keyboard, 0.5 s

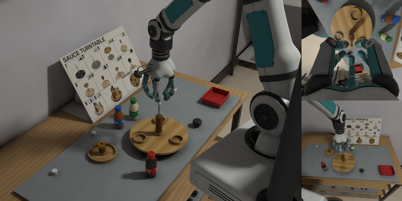R 34 703 1111, -1 100 0, 25 0 97, 36, tips 0 -26 146, 24 -8 146, 15 21 146, -15 21 147, -24 -8 147. Base. Camera 931, 0 55 84, 100 0 0

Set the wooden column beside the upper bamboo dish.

> d1 f76
